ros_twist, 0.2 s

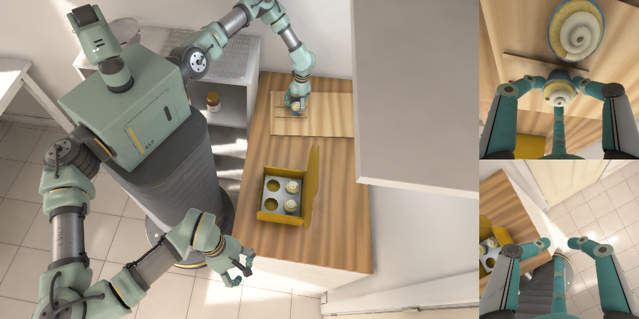R 513 -143 268, 42 6 -91, -46 -84 -27, 33, tips 0 -25 147, 21 12 147, -22 12 147. L 272 600 55, 10 -9 -99, 22 97 -7, 51, tips 0 32 146, 28 -17 146, -30 -18 146. Base. Camera 602 -230 1099, -31 38 -87, 79 61 -2

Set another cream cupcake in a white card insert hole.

right_twist: {linear: {x: 0.000, y: 0.000, z: 0.000}, angular: {x: 0.00, y: 0.00, z: 0.00}}
right_gripper: {position: 0.033}
right_thumb: {thumb_x: 0.000, thumb_y: 0.000, thumb_z: 0.000}
right_index: {index_x: 0.000, index_y: 0.000, index_z: 0.000}
right_middle: {middle_x: 0.000, middle_y: 0.000, middle_z: 0.000}
left_twist: {linear: {x: 0.000, y: 0.000, z: 0.092}, angular: {x: 0.00, y: 0.00, z: 0.00}}
left_gripper: {position: 0.035}
left_thumb: {thumb_x: 0.000, thumb_y: 0.000, thumb_z: 0.000}
left_index: {index_x: 0.000, index_y: 0.000, index_z: 0.000}
left_middle: {middle_x: 0.000, middle_y: 0.000, middle_z: 0.000}
cmd_vel: {linear: {x: 0.000, y: 0.000}, angular: {z: 0.00}}
